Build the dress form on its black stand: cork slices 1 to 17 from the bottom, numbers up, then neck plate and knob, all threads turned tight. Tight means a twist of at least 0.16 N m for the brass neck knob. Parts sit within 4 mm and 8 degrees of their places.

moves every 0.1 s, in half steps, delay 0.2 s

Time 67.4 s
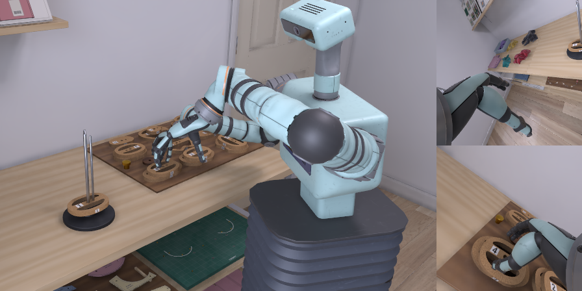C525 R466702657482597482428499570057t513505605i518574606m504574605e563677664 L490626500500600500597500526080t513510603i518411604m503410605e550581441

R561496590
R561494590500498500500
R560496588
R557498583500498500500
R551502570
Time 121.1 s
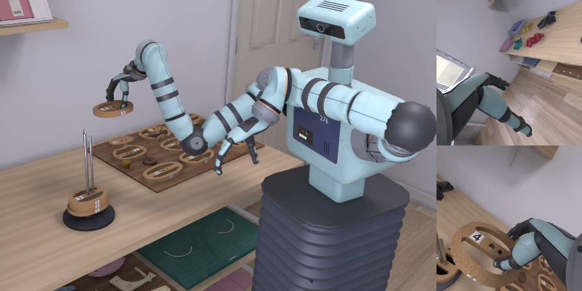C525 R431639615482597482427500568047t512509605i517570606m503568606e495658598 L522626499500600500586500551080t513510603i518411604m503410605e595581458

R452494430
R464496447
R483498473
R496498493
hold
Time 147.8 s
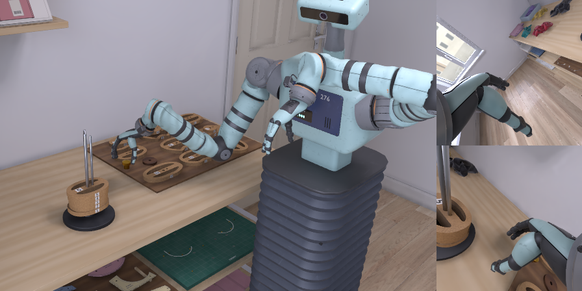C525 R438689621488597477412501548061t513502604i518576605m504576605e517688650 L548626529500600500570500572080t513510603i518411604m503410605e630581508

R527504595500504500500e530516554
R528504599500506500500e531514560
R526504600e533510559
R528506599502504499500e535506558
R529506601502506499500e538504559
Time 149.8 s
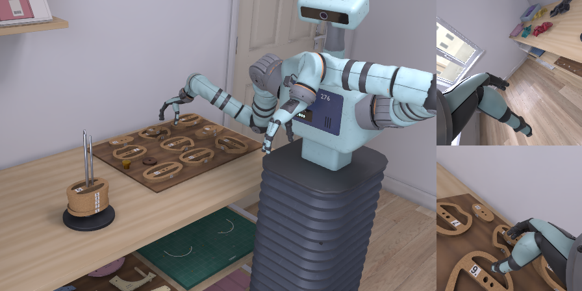C525 R466697728484596479421501561063t513502604i518577605m504577605e557684705 L548626530500600500570500572080t513510603i518411604m503410605e630581508

R529504598501506502500
R529504598e501478527
R529504601502504499500e494478526
R528504599502506499500
R528504599503506501500
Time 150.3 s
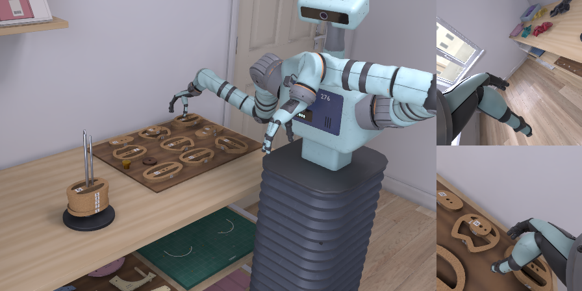C525 R473699756483596479424501565063t513502604i518577605m504577605e560677714 L548626530500600500570500572080t513510603i518411604m503410605e630581508

R526506593
R526508584502504499500
R520510564502504499500
R513512548
R511514537
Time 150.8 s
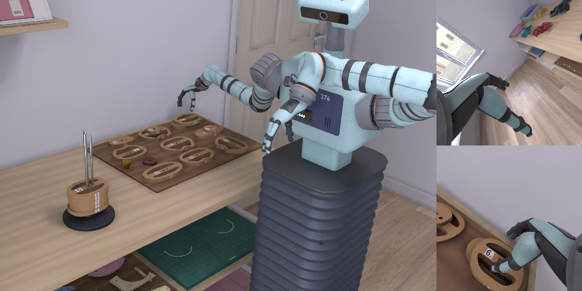C525 R480702781483596480427501568063t513502604i518577605m504577605e556668722 L548626530500600500570500572080t513510603i518411604m503410605e630581508

R510514531
R506508519
hold
hold
hold
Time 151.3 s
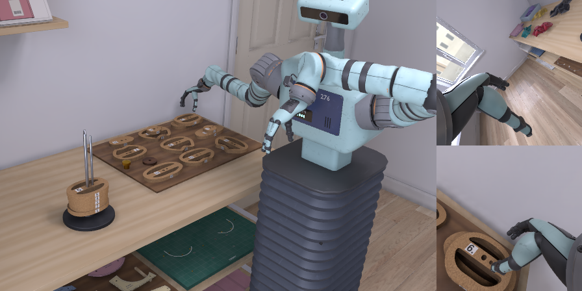C525 R482706789483597481427500568063t513502604i518577605m504577605e552664725 L548626530500600500570500572080t513510603i518411604m503410605e630581508

hold
hold
hold
R501496497
hold
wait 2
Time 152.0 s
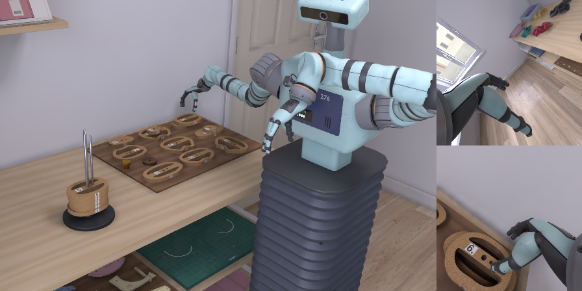C525 R482705789483597481427500568063t513502604i518577605m504577605e552665725 L548626530500600500570500572080t513510603i518411604m503410605e630581508

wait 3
R506518499
R510536497501502502500
R509534495
R507526496t500502500i500498500m500498500
R503520498t500505500i499497500
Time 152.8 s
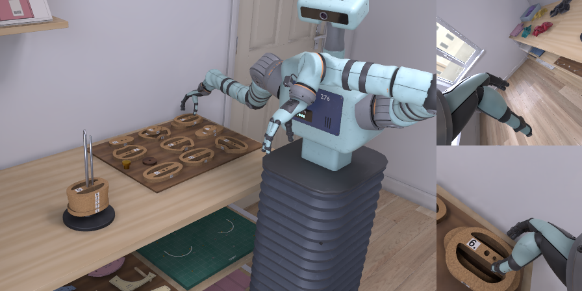C525 R483711789482597482427500569063t513502604i518577605m504577605e552666724 L548626530500600500570500572080t513510603i518411604m503410605e630581508

R502514499t500502500i500498500
R502506499t500505500i500497500m500498500
Rt500499500i500501500m499500500
Rt500499500i500501500
Rt500499500i499500500m500497500
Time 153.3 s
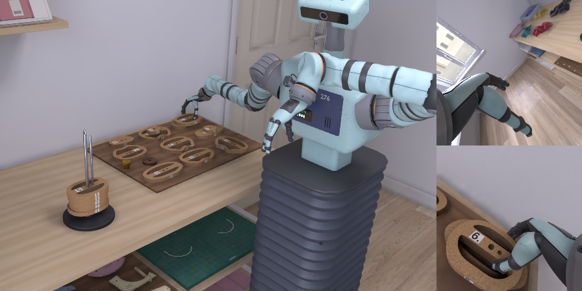C525 R483716788482597482427500569056t513505604i518574605m504574605e551668722 L548626530500600500570500572080t513510603i518411604m503410605e630581508

Ri499500500m500495500
Ri500501500m500495500
Ri501500500m500495500
Rm500495500
Rt500504500i500498500m500499500
Rt500513500i500494500m500498500
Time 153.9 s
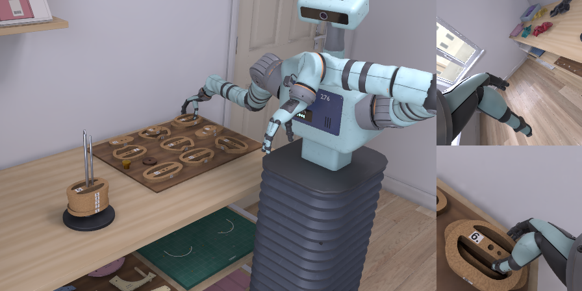C525 R483716788482597482427500569056t513504604i518575605m503569605e551668722 L548626530500600500570500572080t513510603i518411604m503410605e630581508

Rt501521499i499489500m500496499
Rt501521498i499488500m500493499
Rt501521497i500486499m500490498
Rt501520497
hold
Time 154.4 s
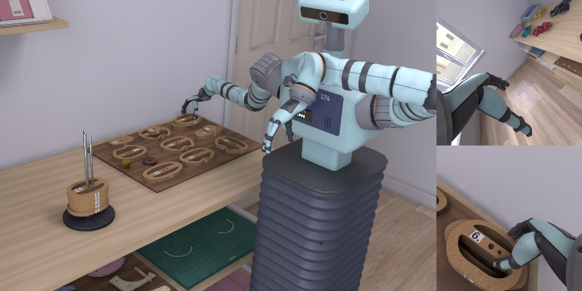C525 R483716788482597482427500569051t513508605i517572606m503570605e551668722 L548626530500600500570500572080t513510603i518411604m503410605e630581508

Ri499487499
hold
hold
R502470499e503498501
R500444496e511496503
R493438474
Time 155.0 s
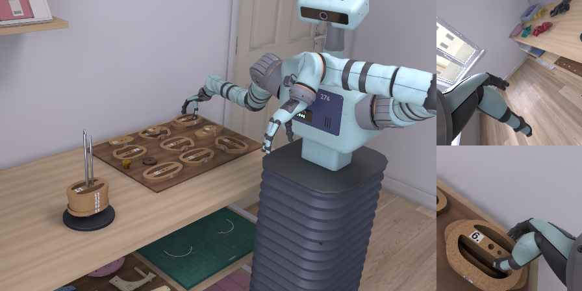C525 R483715788482597481427500569050t513508605i517572605m503569605e551668722 L548626530500600500570500572080t513510603i518411604m503410605e630581508

R484442447
R474448425
R467454411
R464458403e509522479
R464458403e501520481
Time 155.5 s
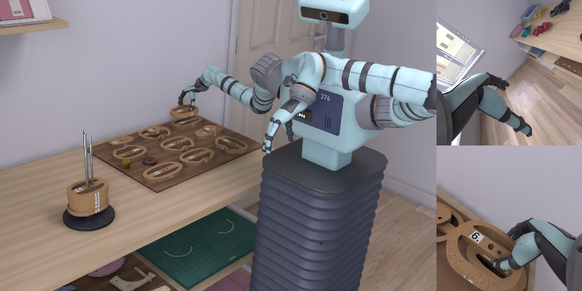C525 R478700776482597482428499569050t513508605i517572605m503569605e557670721 L548626530500600500570500572080t513510603i518411604m503410605e630581508

R465456405498498501500e495516487
R464456403t500521497i500488499e490512490
R464456403e482508492
R465456405
R465456405
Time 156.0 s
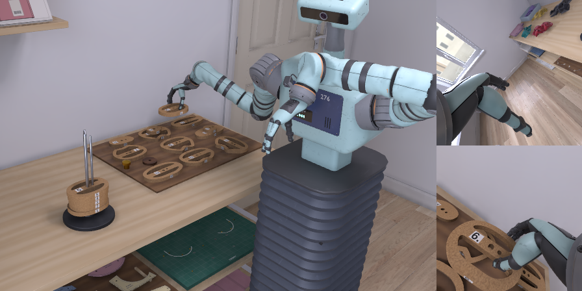C525 R468689750482597483427499569050t513508605i517572605m503569605e557675716 L548626530500600500570500572080t513510603i518411604m503410605e629581508

R463456404
R464456406
R465456405e445498496
R467456404e437496494
R468454406e433490494
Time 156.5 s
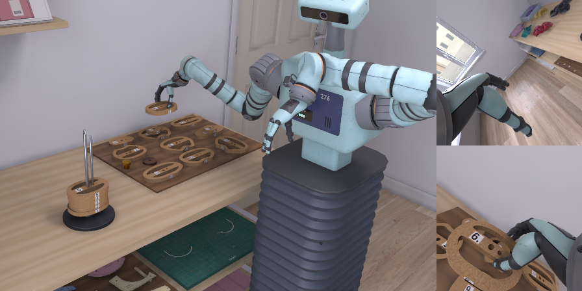C525 R458678724482597483427499569050t512508605i517572605m503569605e548675716 L548626530500600500570500572080t513510603i518411604m503410605e630581508

R468454406
R468454406498498501500
R471456406
R473456405
R472454404e420442504
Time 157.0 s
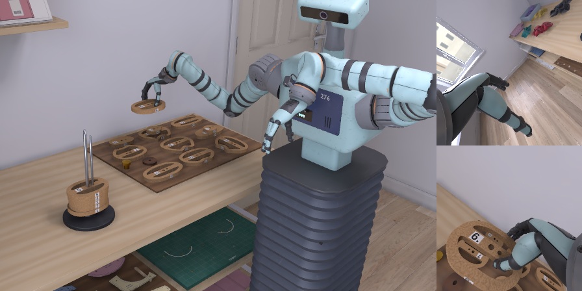C525 R448667697482597482427499568050t512508605i517572605m503569605e529672714 L548626530500600500570500572080t513510603i518411604m503410605e630581508

R472454404e424402524
R474456404e424384519
R476456403e423386497
R477456401e426380482
R477454401497498499500e430380465
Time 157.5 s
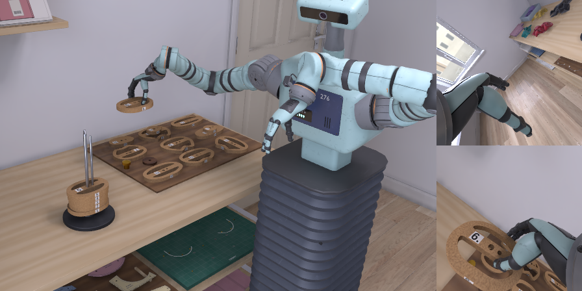C525 R440656671481597483427498568050t512508605i517572605m503569605e508651716 L548626530500600500570500572080t513510603i518411604m503410605e630581508

R477454401e436392446
R476454403e442414434 Le500498500
R475454406e446450423 Le502498499
R474460404e445484409
R470464397e446496399
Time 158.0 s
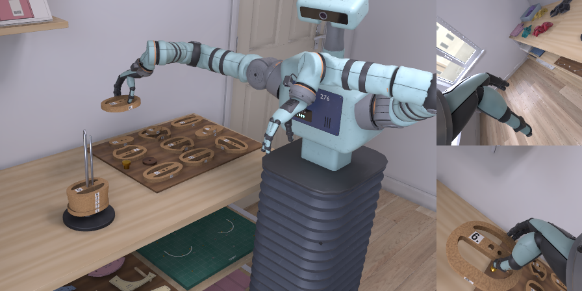C525 R433645644482597483427498568050t512508605i517572605m503569605e489620705 L548626530500600500570500572080t513510603i518411604m503410605e630581509

R471468395e453490396
R472476392e462490395
R472476392e471484395
R473482394e478492386
R472486396e486506384
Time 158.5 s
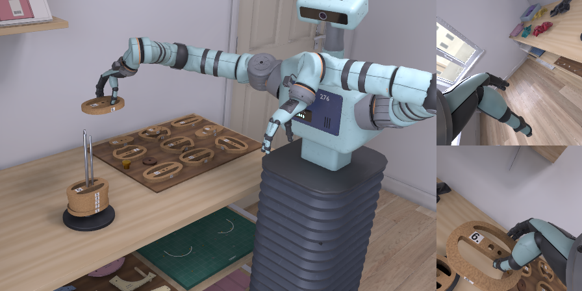C525 R424637617482597483427499568050t512508605i517572605m503569605e476616679 L548626530500600500570500572080t513510603i518411604m503410605e630581509

R475490411
R482496430499498503500
R494496460
R503498485
hold
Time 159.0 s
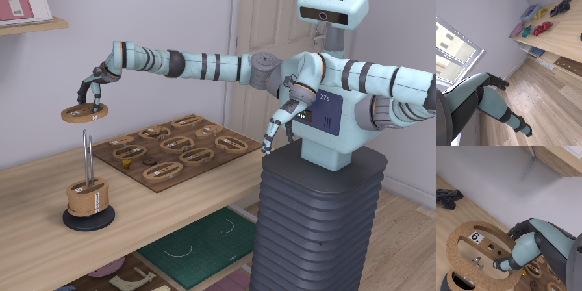C525 R416635595482597483427498568050t512508605i517572605m503569605e473615652 L548626529500600500570500572080t513510603i518411604m503410605e630581509

hold
hold
hold
hold
hold
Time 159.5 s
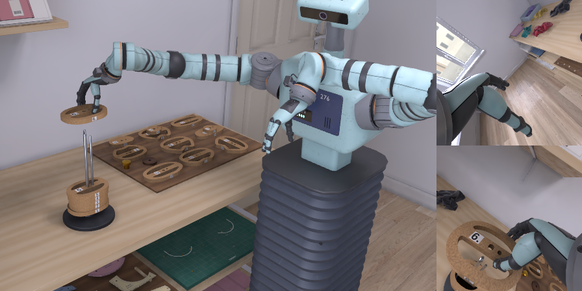C525 R416635594481597482426498568050t512508605i517572605m503569605e473616650 L548626530500600500570500572080t513510603i518411604m503410605e630581509

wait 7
R504496503
hold
hold
hold
R504516503498500501500
R504538503497502502500
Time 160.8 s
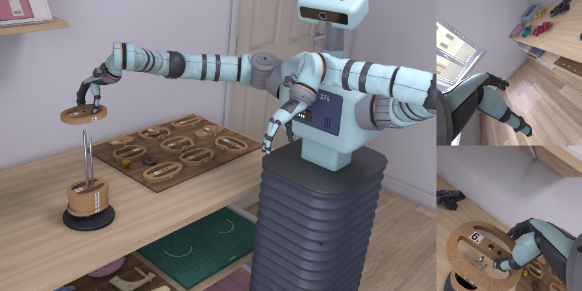C525 R416635594481597482426498567050t512508605i517572605m503569605e473616650 L548626530500600500570500572080t513510603i518411604m503410605e630581509

R504542503
R504536503498502501500
R504526503
R503518501
R503512501
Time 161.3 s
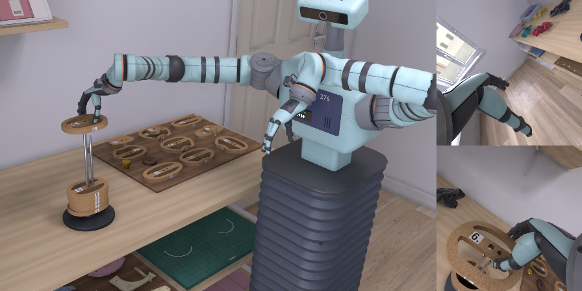C525 R416644594480596481427499569050t512508605i517572605m503569605e473620653 L548626530500600500570500572080t513510603i518411604m503410605e630581509

R505512502
R505510502
R504508503
R501504502
R500502500
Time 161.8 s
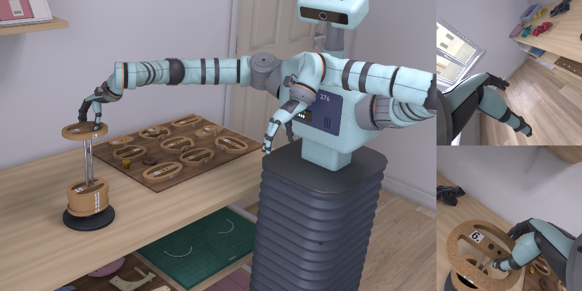C525 R417649594480596481427499569050t512508605i518572605m503569605e473622654 L548626530500600500570500572080t513510603i518411604m503410605e630581509

R502504499
R503504501
hold
hold
hold
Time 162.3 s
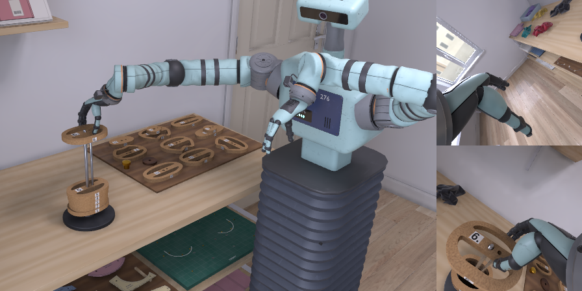C525 R416651594480596481427499569050t512508605i518572605m503569605e473623653 L548626530500600500570500572080t513510603i518411604m503410605e630581509

R503508501
R503522501
R503540501
R503560501
R504580503
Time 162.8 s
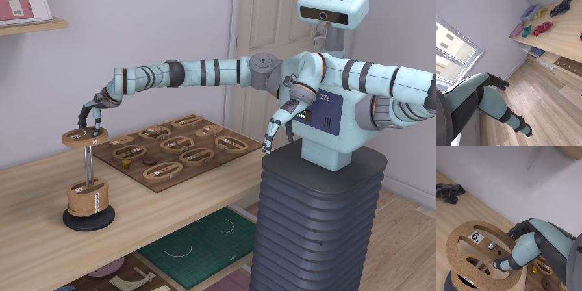C525 R416654594480596481427499569050t512507605i518572605m503569605e473625654 L548626530500600500570500572080t513510603i518411604m503410605e630581509

R504592503
R503596501
R503594501
R502580503
R504564503
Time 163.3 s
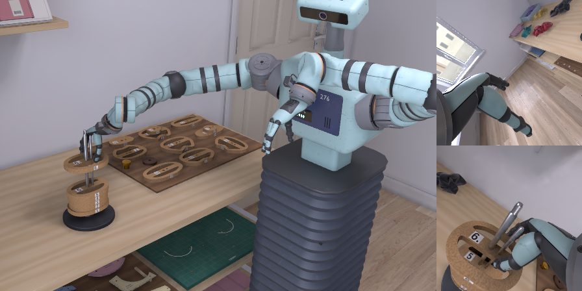C525 R416677594480596481427499569050t512507605i518571605m503569605e475635654 L548626530500600500570500572080t513510603i518411604m503410605e630581509

R504542503
R503524501t501516499i500491500m501494499
R503510501t500505500i500497500m500498500
R503502501t500499500i500501500m500501500
Rt500499500i500501500
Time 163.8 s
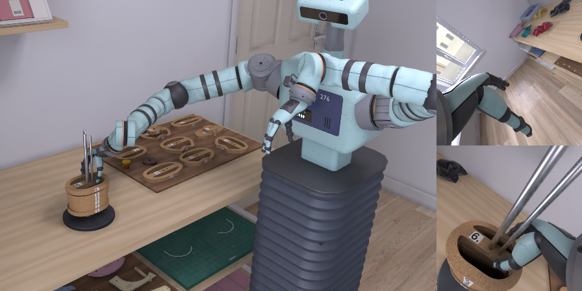C525 R416693594480596481427499569051t512507605i518571605m503569605e477642653 L548626530500600500570500572080t513510603i518411604m503410605e630581509

Rt500499500i500502500m500502500
Rt500498500i500502500m500502500
Rt500495500i500505500m500507500
Rt500496500i500504500m500506500
Rt500498500i500502500
